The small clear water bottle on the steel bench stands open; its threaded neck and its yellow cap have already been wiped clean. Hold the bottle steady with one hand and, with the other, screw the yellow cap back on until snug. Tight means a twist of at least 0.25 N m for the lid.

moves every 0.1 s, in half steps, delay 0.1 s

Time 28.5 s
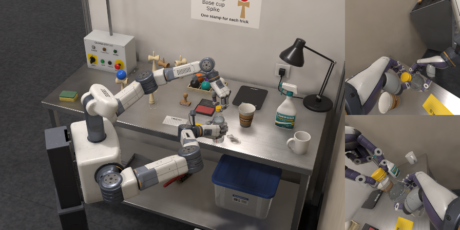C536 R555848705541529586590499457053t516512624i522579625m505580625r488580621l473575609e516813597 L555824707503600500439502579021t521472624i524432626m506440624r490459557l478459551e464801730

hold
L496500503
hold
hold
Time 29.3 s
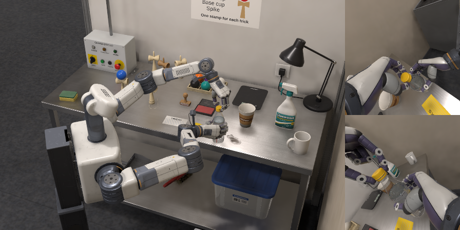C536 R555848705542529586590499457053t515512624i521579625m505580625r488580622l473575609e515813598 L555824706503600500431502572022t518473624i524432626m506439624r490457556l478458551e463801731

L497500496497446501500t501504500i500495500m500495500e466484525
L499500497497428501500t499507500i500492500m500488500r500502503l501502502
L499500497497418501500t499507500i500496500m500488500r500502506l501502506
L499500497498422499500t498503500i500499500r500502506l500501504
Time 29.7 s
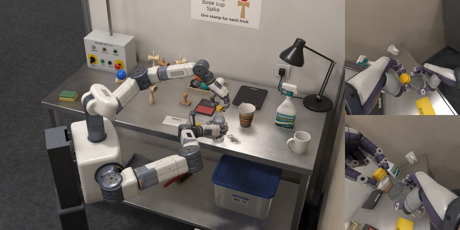C536 R555848705541529586590499457053t515512624i521580625m505580625r488580622l473575609e516813597 L555824706503600500407502536036t517479624i524426626m506431625r490459557l479460552e456799736

L501500498499452497500t498500500i500502500m500498501r500500503l500501503
Lr500500502l500500502
Lm500502500r500500502e498492499
Lr500501503
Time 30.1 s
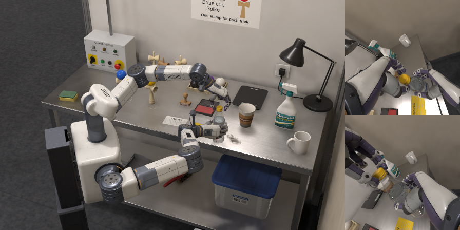C536 R555848705541529586590499457053t515512624i521580625m505580625r488580622l473575609e515813598 L555824706504600500400504508039t515480624i524427626m506426626r490460562l479461557e454795737

L498498499500500500500r500500502l500500502
Lr500500502
L500500500t500495500i500506499m500504500l500500502
L502500501500502500500
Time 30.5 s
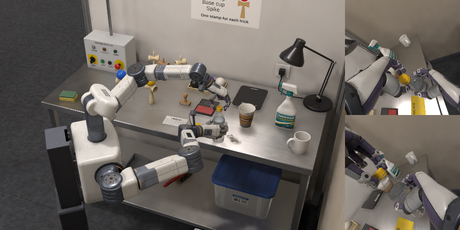C536 R555848705541529586590499457053t515512624i521580625m505580625r488580622l473575609e515813598 L555824706504600500400504508039t515480624i524427626m506427625r490460565l478461559e453794737

L500500500500504500500i500506500m500504500
L500500500500504500500t500496500i500504500m501504500
L500500500500504500500t500501500i500504500m501504500
L500500500500506500500i500505500m500504500
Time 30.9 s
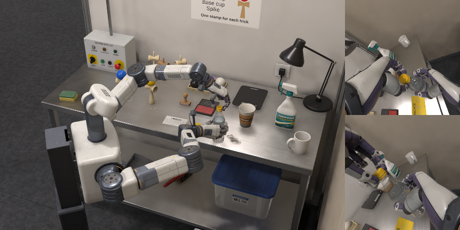C536 R555848705541529586590499457053t516512624i521580625m505580625r488580622l473575609e516813597 L555824706504600500401504510028t515476624i524433625m506432625r490460566l478461560e453794737

L500500500500510500500i499500500m500504500
L500500500500518500500m500504500
L500500500500526500500t500498500i500502500m500499500
L500502500502532501500t500489498i500507499m500503499r500500499l501500499
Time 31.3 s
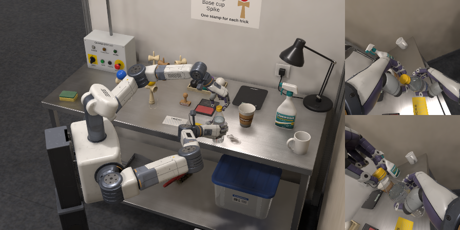C536 R555848705541529586590499457053t515512624i521580625m505580625r488580622l473575609e516813597 L555824706504600500402504520028t516478624i523434625m506435625r490460566l478461560e454795737

L500502500502534501500t501481495i499511497m499507497r500500497l501500497
L500500500500536500500t501481495i498511497m499508497
L500500500500538500500r500500497
L499500502502536501500t499481495i498513496m500508497r500500497l500500498
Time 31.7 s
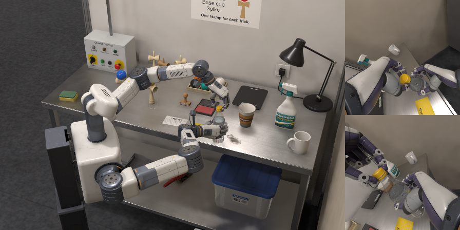C536 R555848705541529586590499457053t516512624i521580625m505580625r488580622l473575609e516813597 L555824706503600500411503545024t517475624i524435626m505437625r490460563l479461557e456799736

L500500500502534501500t498479494i498514496m500509497l501500498
L500500500500532500500t497477493i498516495r500500497l501499498e514500487
L500500500500528500500t495475492m500509497r500500497l500499498
L498500499502518501500i499517494m501508496l500500498
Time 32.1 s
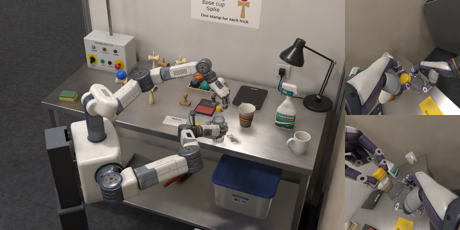C536 R555848705542529586590499457053t516512624i521580625m505580625r488580622l473575609e515813598 L555824706503600499424503565022t521474624i523434626m505439624r490460560l479460555e460800734

Lt492476492r500499497l500500498
L500500500500502500500
Rt503540489i499479496m499489497l500501500 Lt490475492i498516495m500507497l500499498
L499500502t493481495i498512497m500505498l500499499
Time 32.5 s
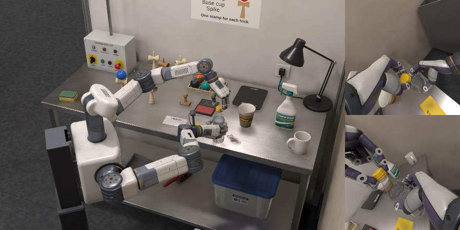C536 R555848705542529586590499456053t516512624i521580625m505580625r488580622l473575609e515813598 L555824706503600500427502568022t522474624i524435626m506439624r491459557l479460552e461800733

L497500501500496500500t497494498i499504499m500502499l500500501
L498500499500490500500t500501500i500499500m500499500r500500501
L500498500500484500500t500504500i500497500m500497500l500501501
L500494500500482500500t500505500i500496500m500495500
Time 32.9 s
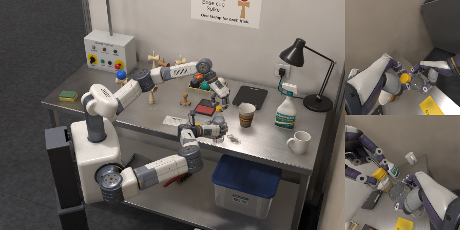C536 R555848705542529586590499457053t516512624i521580625m504580625r488580622l473576609e515813598 L555824706503600500423502564025t522475624i524433626m506438625r491459557l478460553e460800733

L497478501500488500500t496517500i500483499m500481500r500500502l501501502
L496460503501494498500t495513500i500485499m501478500l501501504
L492448502501492489500t495508500i500489499r500501506l500501503
R498498499 L485446503502486480500t496501500i500498500m501495500
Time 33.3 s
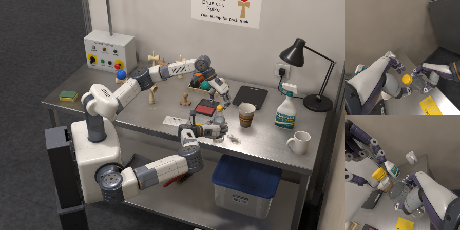C536 R555848705541529586590499457053t516512624i521580625m504580625r488580622l473576609e515813598 L555818706504600501418503557056t518489625i524418625m506418625r491459560l479461555e459798734

R498490499 L474444506501482473500m500502500l500500502
R504480497e504496493 L468444508501480469500r499500502e433486538
R516466493 L462446511501478469500t499500500r499500502
R527458485 L456450510501478469500l500500502
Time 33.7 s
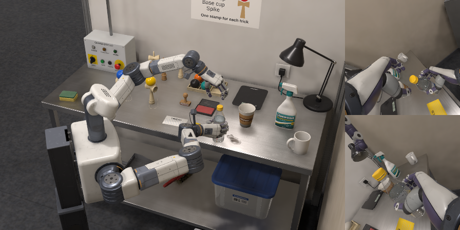C536 R556846705541529586590499457053t515512624i521580625m504580625r488580622l473576609e516813597 L550806708524597504413520546057t516489625i524418626m506417625r490460564l479461558e448795740

R544460479500502500500 L450456511501480469500
R561466472500504500500 L447464514500480470500
R574472466500506500500 L456474514502484476500
R580480462500506500500 L468482508501488482500
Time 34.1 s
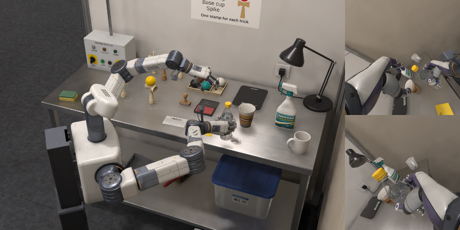C536 R567839700543529586590500455053t515512624i521580625m504580625r488580622l473576609e517809592 L540797711544589510414539532056t515489625i524418626m506417625r490460566l478461559e432795748

R583488461500508500500 L483492502
R584492460500508500500
R584494460500508500500
R584496460501508498500
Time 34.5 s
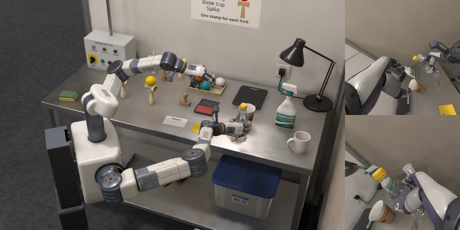C536 R585837692547530583587500451053t515512624i521580625m504580625r488580622l473576609e519809588 L537795712549586512415544529056t515489625i524418626m506417625r490460566l478461559e426797750

R584500460501510498500
R583504461500510500500
R580512462500508500500
R579518461500508500500
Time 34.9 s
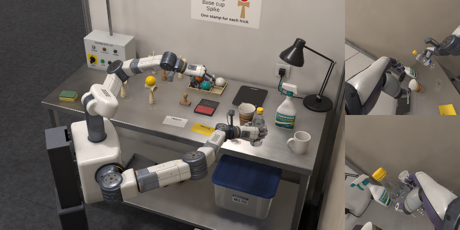C536 R603837683552529580584500445053t515512624i521580625m504580625r488580622l473576609e519812587 L537795712549587512415544529056t515489625i524418626m506417625r490460566l478461559e427797750

R569526467500508500500
R555530475
R535532483
R519530490500502500500
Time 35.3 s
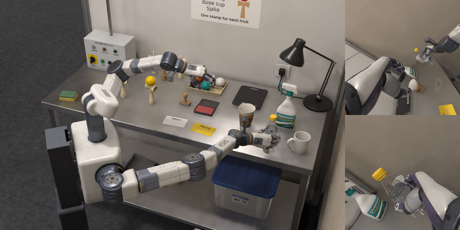C536 R618843676555529578582500442053t515512624i521580625m504580625r488580622l473576609e518818592 L537795712549587512415544529056t515489625i524418626m506417625r490460566l478461559e427797750

R506524497
R500514500
R497508501
R498504499
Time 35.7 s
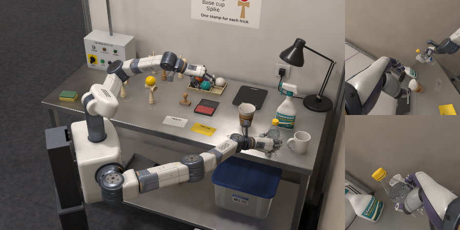C536 R619848676556529578581500442053t515512624i521580625m504580625r488580622l473576609e517823594 L537795712549587512415544529056t515489625i524418626m506417625r490460566l478461559e427797750

Rt502540489m501489498l500499500
hold
hold
R500508500t500521497i500489499m500494499r500497500
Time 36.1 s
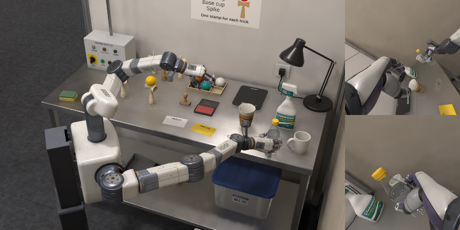C536 R619848676556529578581499442053t516512624i521580625m504580625r488580622l473575609e517823594 L537795712549587512415544529056t515489625i524418626m506417625r490460566l478461559e427797750

Rt500499500i499500500m499500500r499500500l500501500
Rt500498500i500502500m499502500r500502500l500503500
Rt499496500i500504500m500504500r500504500l500505500
R499504502t499490499i500510500m500510500r500510500l500512500
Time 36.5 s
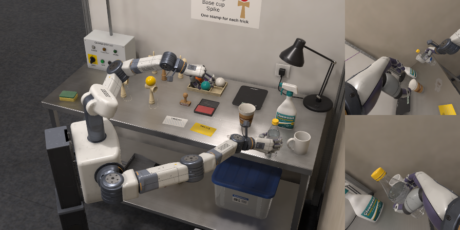C536 R619849676556529577581499441059t517509624i521582625m504582625r488582622l473577609e517823595 L537795712549587512415544529056t515489625i524418626m506417625r490460566l478461559e427797750

R497500498t499479498i500523499m500523500r500520500l500520497
R488496484t499482499i500517500m500519500r500516500l500518495
R476494464t500490500i500507500m500510500r500511499
R464488446t500500501i500499500r500504499l500506497
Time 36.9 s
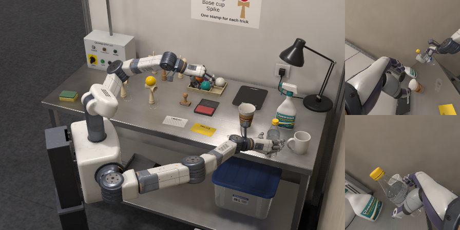C536 R617849674556529577581500441096t515489623i521603625m504603625r488600622l473597606e518822591 L537795712549587512415544529056t515489625i524418626m506417625r490460566l478461559e427797750

R454482431r500502500e524450394
R447468423i500502500e516438392
R444458423e506438398
R453458440
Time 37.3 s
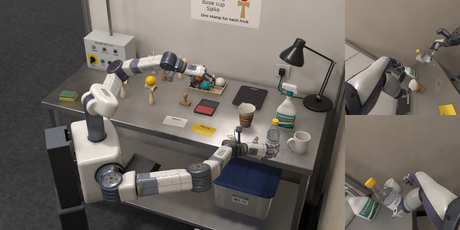C536 R607844659557529577581499441096t515491624i521602625m504602626r488603622l472602604e523813570 L537795712549587512415544529056t515489625i524418626m506417625r490460566l478461559e426796750

R469464460
R486478481
hold
hold
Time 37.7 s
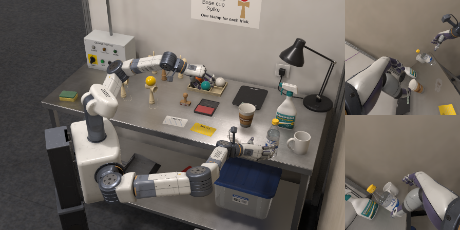C536 R601838651556529577581500441096t515491624i521603625m504602626r488603622l472602604e522805557 L537795712549587512415544529056t515489625i524418626m506417625r490460566l478461559e427797750

hold
L500500500
hold
hold
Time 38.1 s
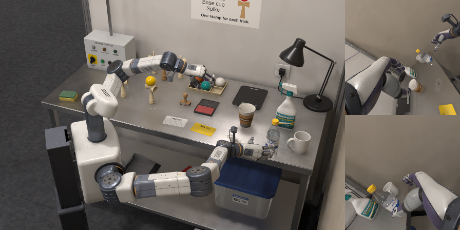C536 R601838651556529577581500441096t515491624i521603625m504602626r488603622l472602604e522805557 L537795712549587512415544529056t515489625i524418626m506417625r490460566l478461559e427797750

hold
hold
hold
hold
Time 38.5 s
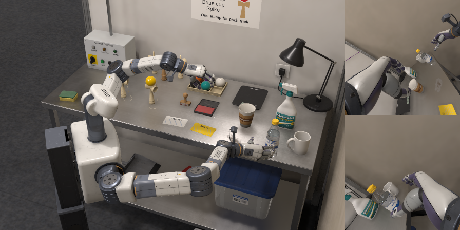C536 R601838651556529577581500441096t515491624i521603625m504602626r488603622l472602604e522805557 L537795712549587512415544529056t515489625i524418626m506417625r490460566l478461559e427797750

done
